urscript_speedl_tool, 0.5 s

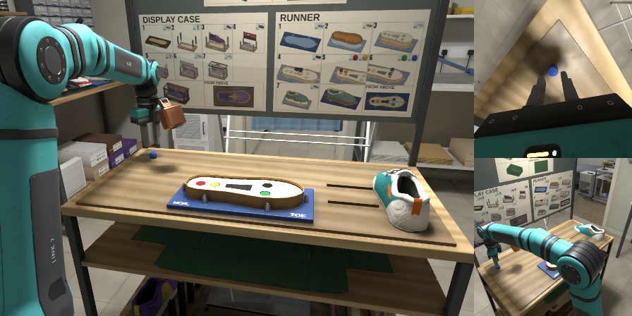R -287 357 1053, 0 100 0, 68 0 73, 31. Camera 423, 0 37 93, 100 1 0

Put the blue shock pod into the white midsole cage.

speedl(in_tool([0.000, 0.000, 0.044, 0.00, 0.02, 0.00]), a=5)
rq_move(159)
